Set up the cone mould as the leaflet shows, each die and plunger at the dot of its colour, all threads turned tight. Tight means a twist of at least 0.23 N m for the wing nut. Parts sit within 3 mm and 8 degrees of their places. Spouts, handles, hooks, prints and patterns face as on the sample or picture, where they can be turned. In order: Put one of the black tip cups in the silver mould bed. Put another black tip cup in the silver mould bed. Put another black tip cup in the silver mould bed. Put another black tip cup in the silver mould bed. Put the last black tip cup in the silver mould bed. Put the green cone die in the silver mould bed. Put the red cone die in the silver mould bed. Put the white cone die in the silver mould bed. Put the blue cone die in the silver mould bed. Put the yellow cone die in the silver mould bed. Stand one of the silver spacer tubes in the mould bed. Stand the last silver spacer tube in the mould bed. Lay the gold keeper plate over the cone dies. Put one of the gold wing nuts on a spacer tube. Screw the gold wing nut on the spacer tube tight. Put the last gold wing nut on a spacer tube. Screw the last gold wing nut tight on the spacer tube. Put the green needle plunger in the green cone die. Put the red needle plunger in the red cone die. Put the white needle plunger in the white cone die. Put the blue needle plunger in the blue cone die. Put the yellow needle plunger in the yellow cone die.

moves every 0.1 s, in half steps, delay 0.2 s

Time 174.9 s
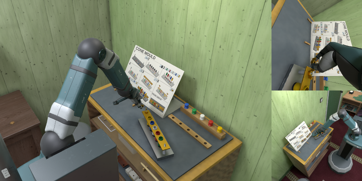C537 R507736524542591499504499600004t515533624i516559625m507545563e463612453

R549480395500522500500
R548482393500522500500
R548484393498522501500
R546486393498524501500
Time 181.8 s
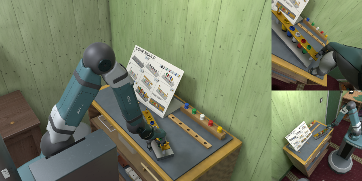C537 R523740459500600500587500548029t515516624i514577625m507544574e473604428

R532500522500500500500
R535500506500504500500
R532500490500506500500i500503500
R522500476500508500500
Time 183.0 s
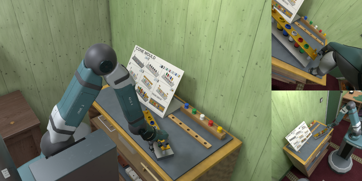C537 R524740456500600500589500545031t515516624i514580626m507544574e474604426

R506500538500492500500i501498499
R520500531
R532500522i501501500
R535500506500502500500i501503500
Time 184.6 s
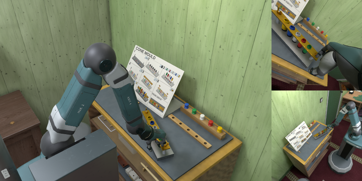C537 R523740459500600500588500548030t515516624i514577625m507544574e474605428

R531500520i501501501
R528500508500502500500
R513502502i500503501
Ri500503500
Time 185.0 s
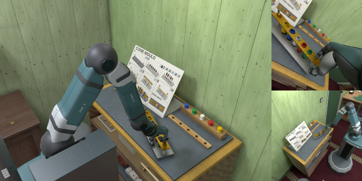C537 R527740463500600500587500550028t515516624i516575626m507544574e475606430

R500500500500500500500
hold
R506500498
R511498495500502500500i499502500
R511498495
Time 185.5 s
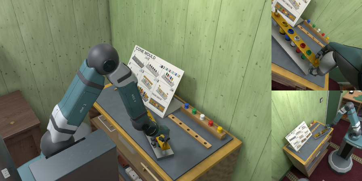C537 R528741463500600500587500549029t515516624i516577626m507544574e476606430

R504500499
R498500501
hold
hold
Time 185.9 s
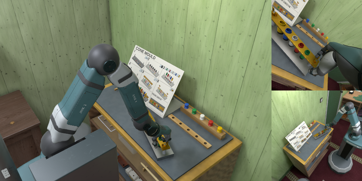C537 R529740463500600500587500549030t515516624i515578626m507544574e476606429

Ri500499500
R507500489500504500500
R512498477500506500500
R507498469500508500500
R496498466500508500500
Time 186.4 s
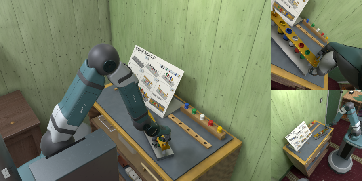C537 R530740462500600500588500547030t515516624i515578626m507544574e476606428

R480500471i500499499
R471502480
R467502496498496501500
R468500510500494500500i500497500
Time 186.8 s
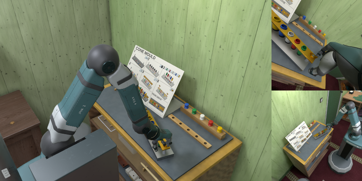C537 R528740456500600500590500544030t515516624i515579625m507544574e475605426

R476500522500492500500
R489500531500490500500i500497500
R504500534
R519500534500496500500
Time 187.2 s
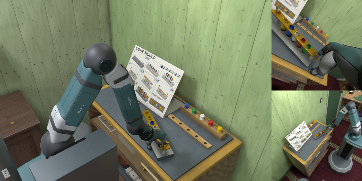C537 R523740458500600500588500547029t515516624i515577625m507544574e474604428

R530502522i501501501
R534502508500502500500i501502501
R531502490500506500500i500503501
R524500478500508500500i500503500
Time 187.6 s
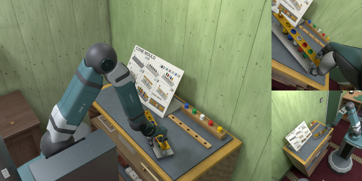C537 R527740463500600500587500550028t515516624i515574625m507544574e475606430

R513500469500508500500i499503500
R499500465500508500500i499503500
R484500469
R472500477
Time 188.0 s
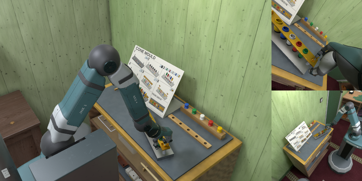C537 R530741459500600500589500545030t515516624i516578626m507544574e477606427

R466500492500498500500i500498499
R466500504500494500500
R475500514i500495499
R486500517500494500500
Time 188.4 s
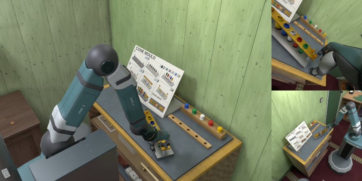C537 R525741456500600500589500545031t515516624i515581625m507544574e475605427

R495500510i501496500
R498500501500500500500
hold
Ri500501501
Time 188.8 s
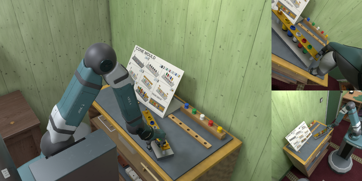C537 R523741458500600500588500547029t515516624i515576625m507544574e474605427

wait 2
R501502502
R500502506500498500500
R499502511
R498502513498496501500
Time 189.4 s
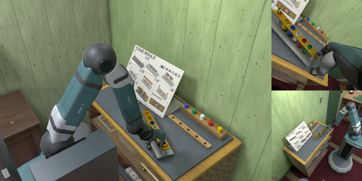C537 R523741458500600500588499547029t515516624i515577626m507544574e474605428

R500502515i501501500
R502502514500496500500
R504502513i501503500
R507502515i501504500
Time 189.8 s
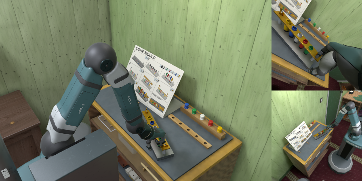C537 R523741460500600500587500549028t515516624i514575625m507544574e474605429

R509502514i501505500
R501500502500500500500i501507500
R496502501i501509500
Ri501509500
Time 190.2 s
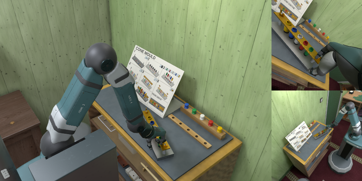C537 R523741461500600501587499549027t515516624i515572625m507544574e474605429

Ri500508500
Ri500508501
R503500503
Rt500502500i500506501
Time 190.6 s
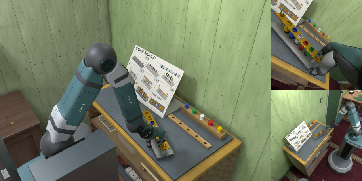C537 R522741461500600501587499549029t515516624i515576625m507544574e474605429

R502490506498498501500t500505500i500497500
R502472506t500505500i500496500
R508464506498502507500t500505499i500495499m500500499
R514470506497508516500t501516497i501483497m500500497
R524480509495512525500t502527492i503474492
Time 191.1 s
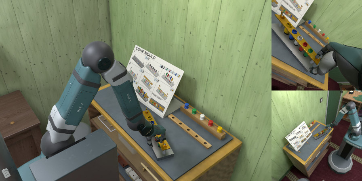C537 R523736462499600500587501549022t515521624i515573625m507544574e470603427

R531488513492516530500t500504500i500496500m499500500
R534494515491518532500t500489503i499512503m499500502
R533498513491518532500m500500502
R533502513491518530500t500490502
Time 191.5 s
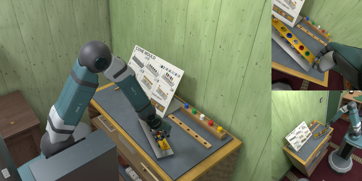C537 R528733464479598496589521540006t516532623i516562624m506544573e472603427

R531506513490518528500
R526512511493514523500
R516520505494510514500
R507528502496506508500
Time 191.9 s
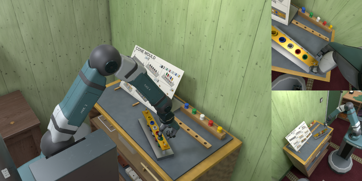C537 R534734467460591494587541527020t515522625i516571625m506544574e479609431

R503532501499502503500
R503534501
R500534500t500503500i500499500
R500524500500500500500t500507500i500496500
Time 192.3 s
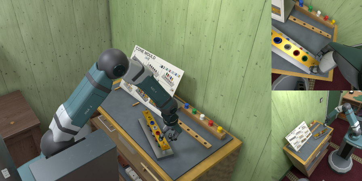C537 R535741467456590493586544524020t515522625i516571625m506544574e484613433

hold
R503502501497500505500t500501500i500495500
R504502501496502508500t500506498i500496499
R507504502495502510500t501518494i502484495m500500498
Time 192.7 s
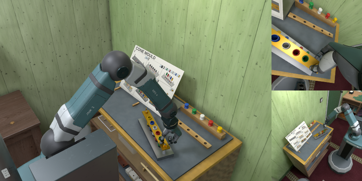C537 R535744467456589493586545524016t515526625i515569626m506544574e485615434

R507502502495502510500t503533488i504473489m500500497
R507500502t505540483i506467485m500500497
R507500502497502505500t504535485i505470486m500500498
R504498501499506503500t501515495i503486495
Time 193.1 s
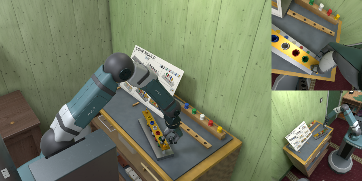C537 R535744467450586491583551521009t516530623i515564624m507544571e487618435

R504498499501516502500t499497501i500501501m500500501
R506498498502522499500i500501500m500500502
R503498497504526499500
R501498496504530499500
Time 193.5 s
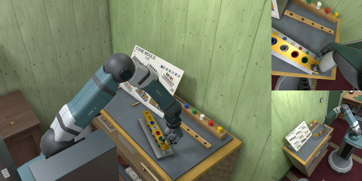C537 R536744467449586496585551514013t515526624i516565625m507544571e488618435

R500498494504530499500
R500498494506530498500
R500498494506532498500i499505501m500500502
R501498496504526499500t501512497i500495499m500500501
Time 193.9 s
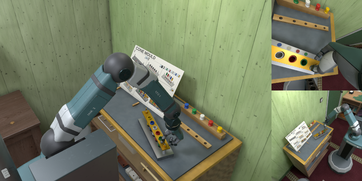C537 R536744467450586510586550498014t515526624i516566624m507544572e487616433

R501500497t502525492i502481494m500500498
R504500499499502503500t504536485i505469487
R506500500497500505500t505537484i505469486m500500497
R508502500496500508500t506537483m500500497
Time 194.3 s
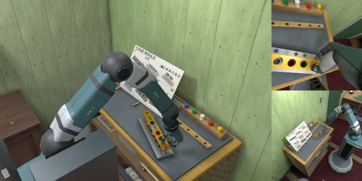C537 R536744467452586517586550489010t514529624i516564624m507544571e486615433

R508500498496498508500t506537483i504473488m500500497
R506500498496498508500t507537484i503475489m500500497
R506502500m500500497
R506502498497500505500m500500497
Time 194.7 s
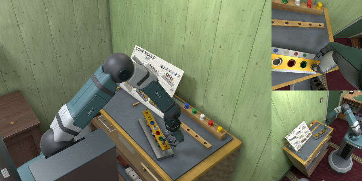C537 R536744467449585515584553488008t514529624i517560623m507544568e488617433

R506502498t507538483i504476489m500500497
Rm500500497
Rm500501498
hold
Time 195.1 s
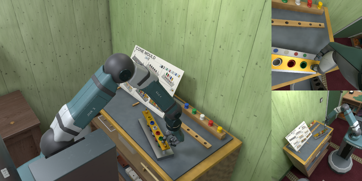C537 R536744467449584515584553488008t514528624i516559623m507544564e488617433

hold
hold
Ri504477489
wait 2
Rt507538483
hold
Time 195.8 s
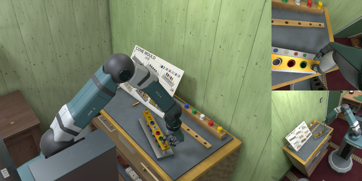C537 R536744466448584515584553488008t515529624i520559623m507545563e488617433

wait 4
Rt507538482
hold
hold
Rt507538482
hold
Rt508538482
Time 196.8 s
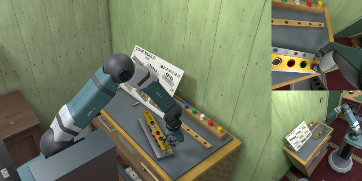C537 R536744466448584515584553488008t516529624i520559623m507545563e488617433

hold
hold
hold
hold
Rt508538482i500478490
hold
hold
hold
hold
Rt509538482
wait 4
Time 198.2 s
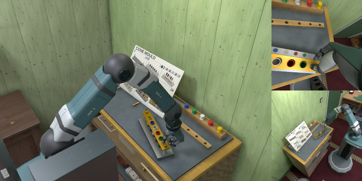C537 R536744466449584515584553488008t517529624i520559623m507545563e488617433

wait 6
Rt510538481
hold
hold
hold
hold
hold
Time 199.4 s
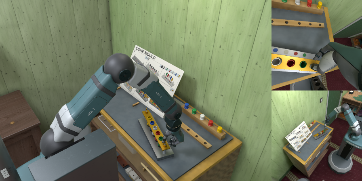C537 R536744466449584515584553488007t517530624i520559623m507545563e488617433

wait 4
R502502499500500500500
hold
hold
R504502501t509537482
